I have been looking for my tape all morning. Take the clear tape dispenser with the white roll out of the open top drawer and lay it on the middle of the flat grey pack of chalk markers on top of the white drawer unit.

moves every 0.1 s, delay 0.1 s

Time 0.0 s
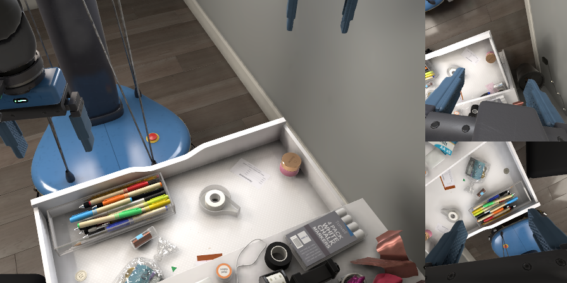C550 R441621350508599493401507493094e391577418 L553615423503600496599497489094e492580474

hold
R500501500 L500501500
R500505500e500505500 L500505500e500505500
R500510500e500511500 L500510500e500511500
R500515500e500516500 L500515500e500516500
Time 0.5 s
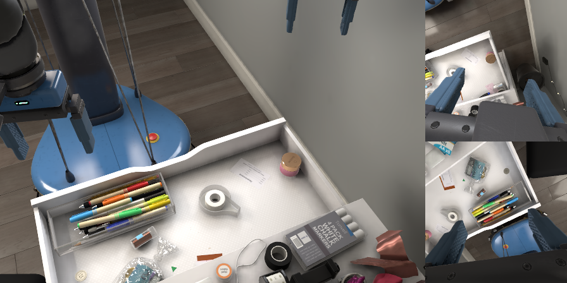C550 R441622350508599493401507493094e391578418 L553617423503600496599497489094e492581474

R500519500e500519500 L500518500e500519500
R500523500e500521501 L500523500e499521501
R500525500e499521501 L500525500e499521501
R500522501e500521501 L500522501e499521501
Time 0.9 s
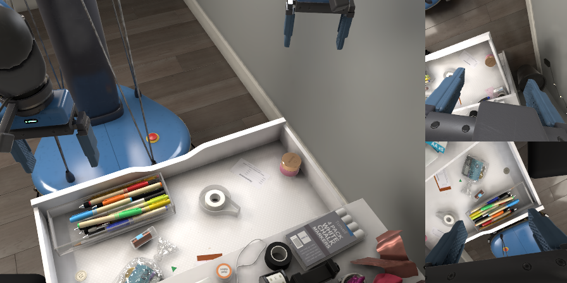C550 R441632350508599493401507493094e391586418 L553626423503600496599497489094e492589474

R500521501e500521501 L499521501e499521501
R500521500e500521500 L499521500e500521500
R499520500e500521500 L500521500e500521500
R499518500e500520500 L500519500e501520500
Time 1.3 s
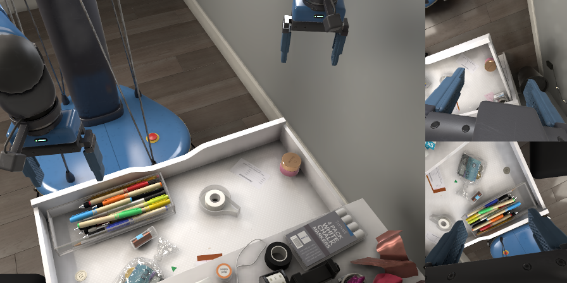C550 R441642350508599493401507493094e391595418 L553636423503600496599497489094e492599474

R500519500e500520500 L500519500e500520500
R500519500e500520500 L500518500e500520500
R500520500e500520500 L500519500e500520500
R500519500e500520500 L500519500e500520500
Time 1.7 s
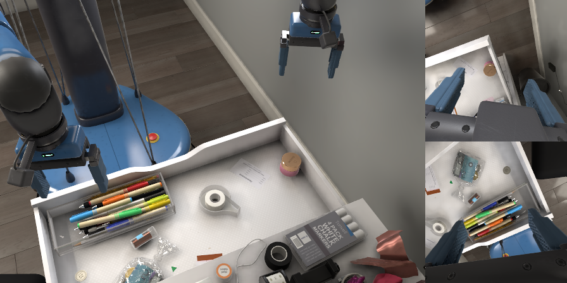C550 R441650350508599493401507493094e391604418 L553645423503600496599497489094e492608474

R500519500e500520500 L500520500e500520500
R500520500e500520500 L500520500e500520500
R500520500e500520500 L500520501e500520500
R500519501e500520500 L500519501e500520500
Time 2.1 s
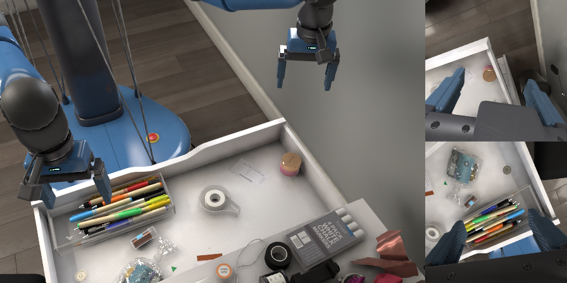C550 R441660350508599493401507493094e391613418 L553654423503600496599497489094e492617474

R500519501e500520500 L500520500e500520500
R500520500e500520500 L500520500e500520500
R500520500e500520500 L499519500e500520500
R500519500e500520500 L499519500e500520500
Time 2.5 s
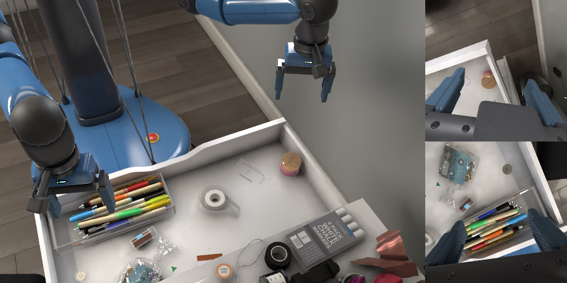C550 R441669350508599493401507493094e391622418 L553663423503600496599497489094e492626474

R500518500e500520500 L500518500e500520500
R500515500e500520499 L500515500e501520499
R500511500e500517499 L500511500e501516499
R500506500e500509500 L500506500e501509500
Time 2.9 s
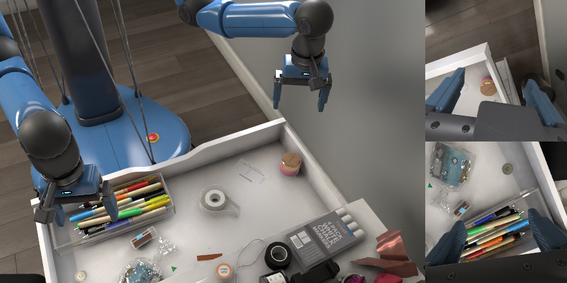C550 R441676350508599493401507493094e391631418 L553670423503600497599497489094e492634474

hold
hold
hold
hold
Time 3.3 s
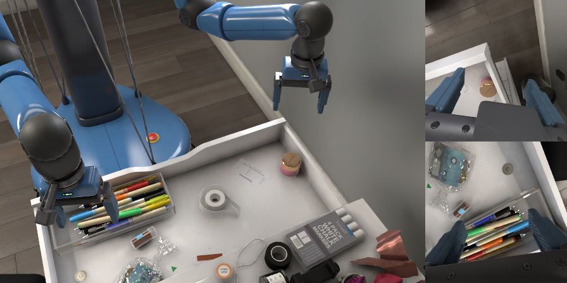C550 R441677350508599493401507493094e391633418 L553671423503600496599497489094e492637474

L493501494502506500500
L485502488504513499500
L477503481507519498500
L470504475509524498500
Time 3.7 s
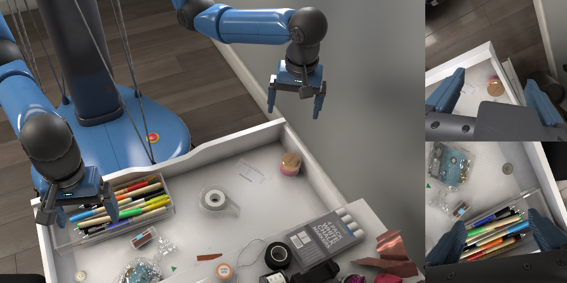C550 R441677350508599493401507493094e391633418 L548672419504600500597497476094e491637472

L466505471510528497500
L465506469510531495500
L465505467509532493500
L465505467508531493500
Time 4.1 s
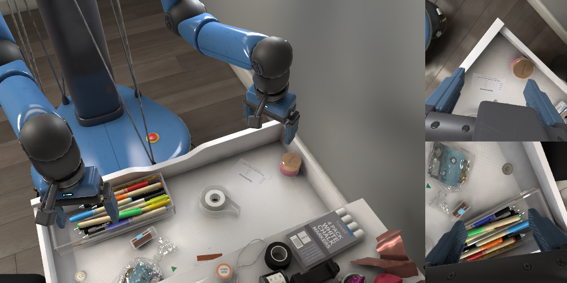C550 R441677350508599493401507493094e391633418 L535674408511599512581498441094e485636465

L465507467507531492500
L466508466506531491500
L467509465505531490500
L467511465503531490500
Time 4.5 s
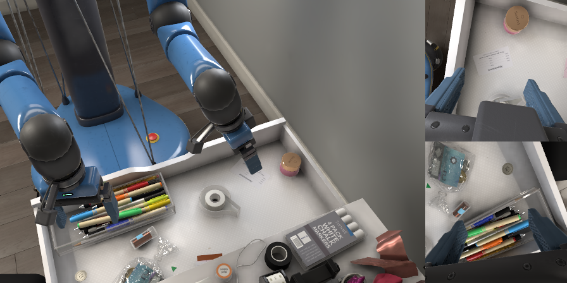C550 R441677350508599493401507493094e391633418 L520677393530595513543499410094e477635459

L470512469502528491500
L474512473501525492500
L480509479500519494500
L487507486500512496500
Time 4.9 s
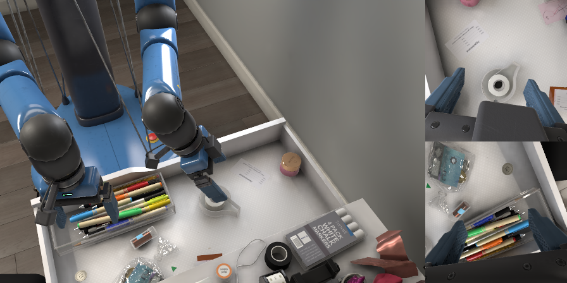C550 R441677350508599493401507493094e391633418 L505682378547588499497500400094e469635457

L494504493500506498500
hold
L500499500499500500500
hold
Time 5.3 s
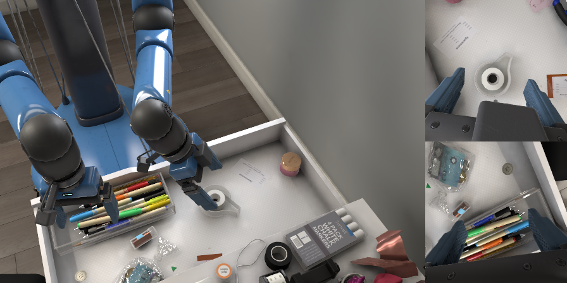C550 R441677350508599493401507493094e391633418 L503684375550587495489501401094e467635457

L500501501
L503510501
L505519501
L505525501
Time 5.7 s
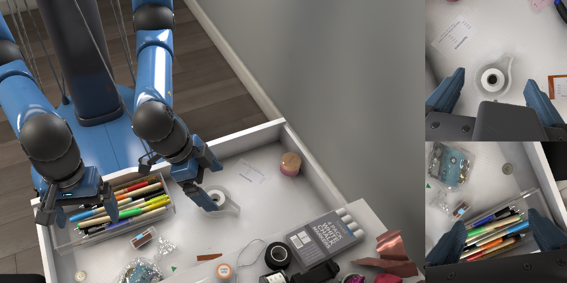C550 R441677350508599493401507493094e391633418 L504685375550587495489500401094e467635458

L504527501
L502522501
L500514500499500500477
L500507500
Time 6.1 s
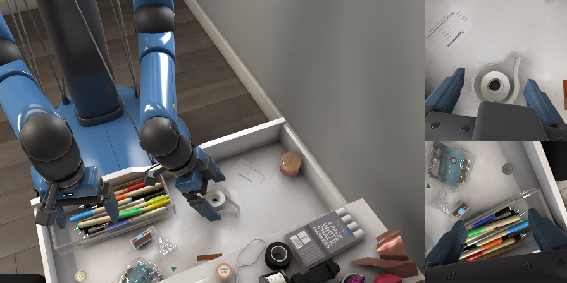C550 R441677350508599493401507493094e391633418 L505697375550587495489500401094e468635457

L500503500
hold
hold
hold
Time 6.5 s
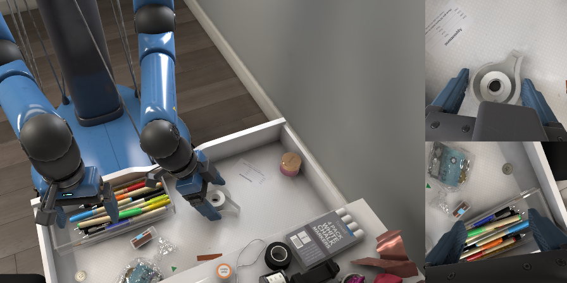C550 R441677350508599493401507493094e391633418 L505699375550587494489499401075e468635457

hold
hold
L500500500500500500497
hold
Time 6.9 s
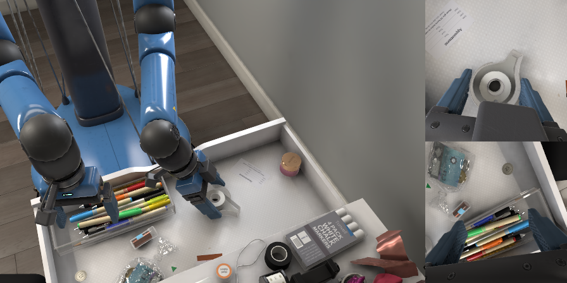C550 R441677350508599493401507493094e391633418 L505699375550587494489499401073e468635457

hold
L499490503500500500494
L497478506
L496466509
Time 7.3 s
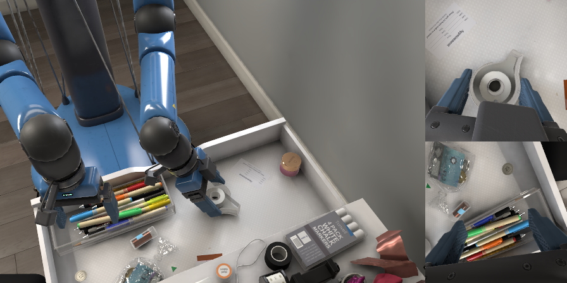C550 R441677350508599493401507493094e391633418 L505695376550587494489499401073e468636458

L495457511500501500500
L494451513501503500500
L495449512501506500500
L501449507501510499500
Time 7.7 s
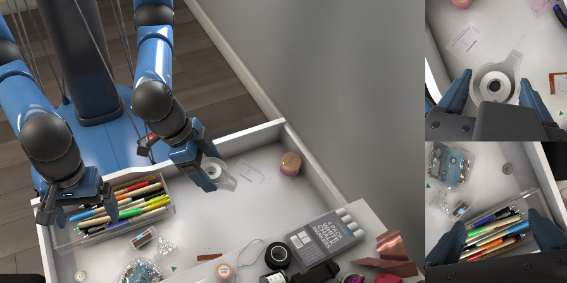C550 R441677350508599493401507493094e391633418 L503676381549587492485499401073e467638463

L508453499500513499500
L521469483500514500500
L533487469501515500500
R500500500 L538497463501515500500
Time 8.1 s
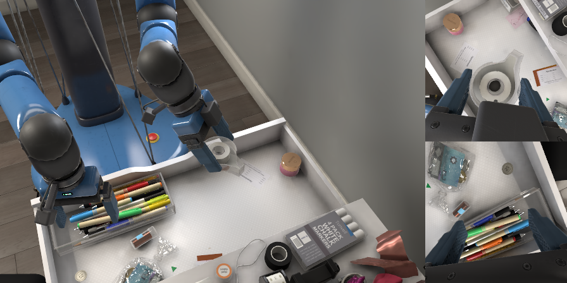C550 R441677350508599493401507493094e391633418 L509660377547587483466500406073e469637462

L538501461500515500500
L538501461499515500500
L538501461499515500500
L538501462499515500500
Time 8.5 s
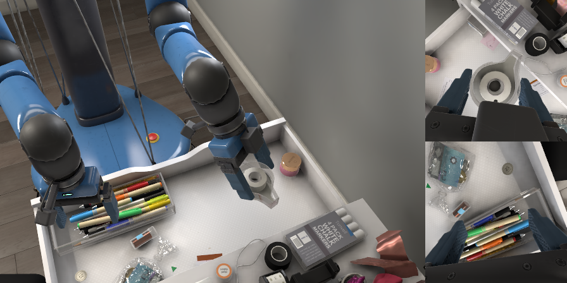C550 R441677350508599493401507493094e391633418 L526660360542587473446500416073e477631451

L538502462499516499500
L536502463499515499500
L533501465499514500500
L526500473500511500500
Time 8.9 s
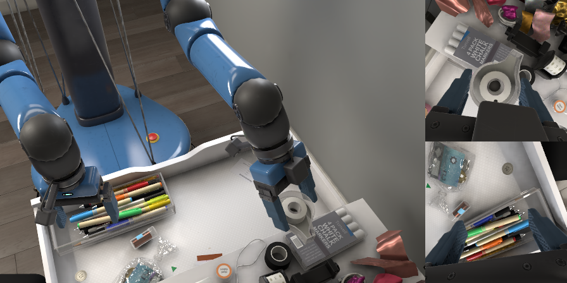C550 R441677350508599493401507493094e391633418 L542661343535587464428500431073e488619439

L518500482500507500500
L509501491
L502500497499501500500
hold
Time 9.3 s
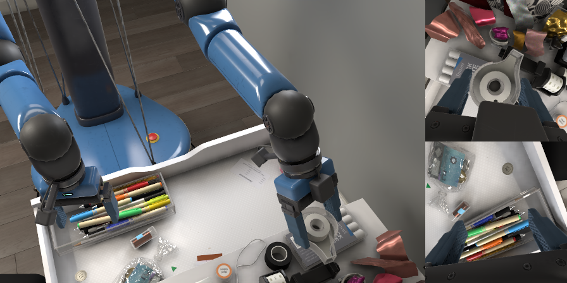C550 R441677350508599493401507493094e391633418 L549661337531587461422500437073e496607431

hold
hold
hold
L507500506500499500500
L514500512500497500500
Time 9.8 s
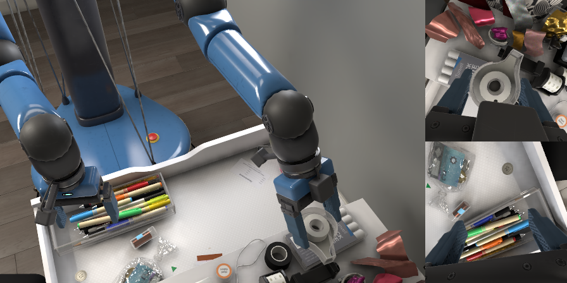C550 R441677350508599493401507493094e391633418 L549661337531586461422500438073e496608432

L517502515500496501500
L516506515501495500500
L510513510
L504519504500499500500
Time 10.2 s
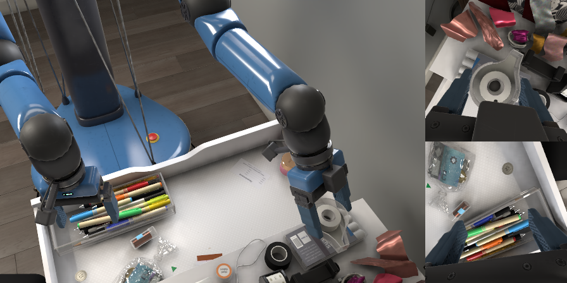C550 R441677350508599493401507493094e391633418 L556663343534587463426500433073e498610434

L502519501
L501516500
L500511500
L499507501
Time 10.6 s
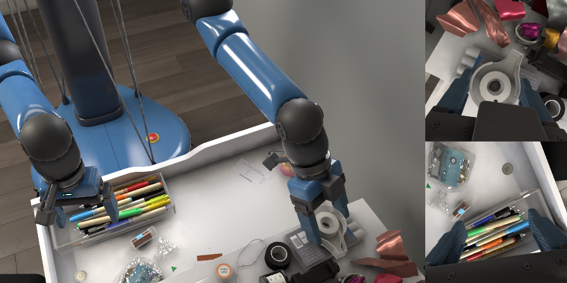C550 R441677350508599493401507493094e391633418 L557671343533587463426500433073e499609434

L499503500
hold
hold
L500501501500500500521
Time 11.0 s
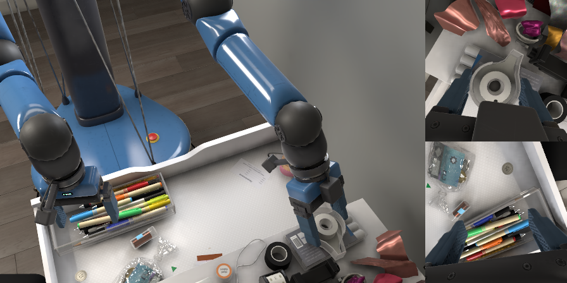C550 R441677350508599493401507493094e391633418 L557672343534587463426500433073e499609434

hold
hold
hold
L500500500
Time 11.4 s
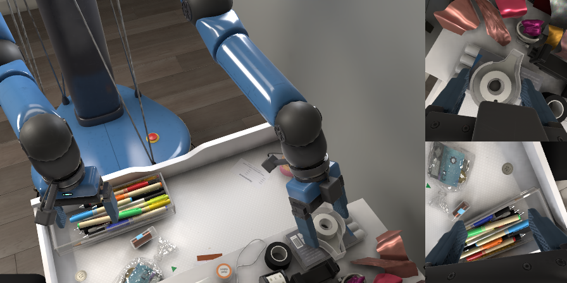C550 R441677350508599493401507493094e391633418 L557673343533587463426500433081e499609434

hold
L499497500
L498489502
L495479506
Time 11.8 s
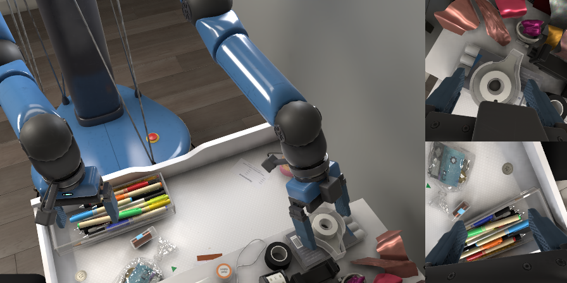C550 R441677350508599493401507493094e391633418 L556672344533587463426500433094e499609434

L490471511498500498500
L485468516497500497500
L481467521496500496500
L479467523495500495500
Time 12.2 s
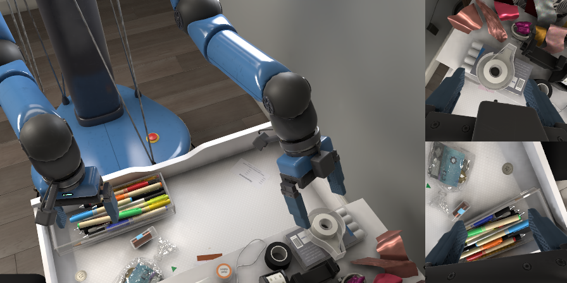C550 R441677350508599493401507493094e391633418 L552661348535585461426500433094e494619441

L481474521495499495500
L486481515496499496500
L493489508498500498500
L498496503
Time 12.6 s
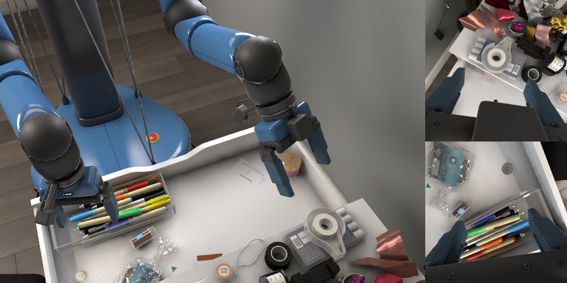C550 R441677350508599493401507493094e391633418 L544649357542579455427500432094e487628451

hold
hold
hold
hold
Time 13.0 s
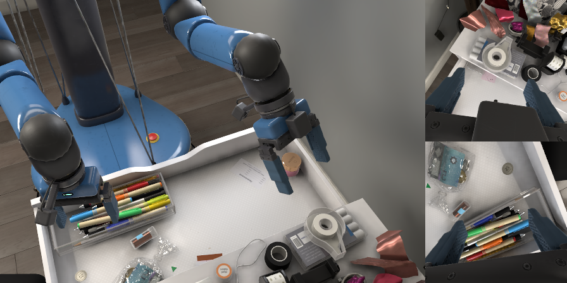C550 R441677350508599493401507493094e391633418 L544648358542579455426500432094e486629452

hold
hold
hold
hold
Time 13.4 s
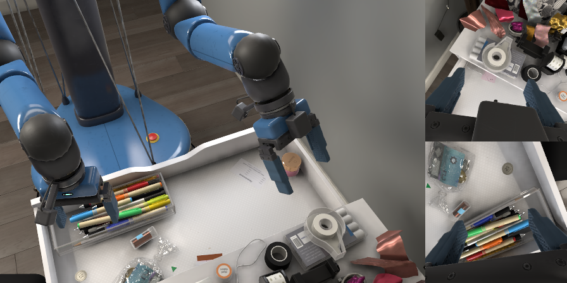C550 R441677350508599493401507493094e391633418 L544648357542579455426500432094e486629452

hold
hold
hold
hold
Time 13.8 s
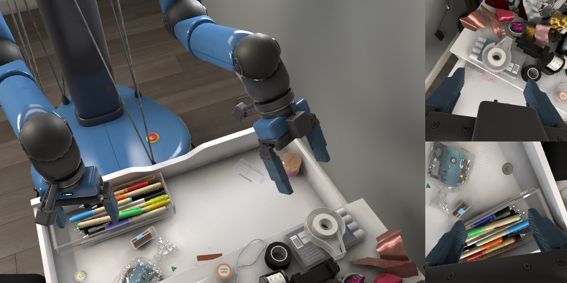C550 R441677350508599493401507493094e391633418 L544648357542579455426500432094e486629452

done
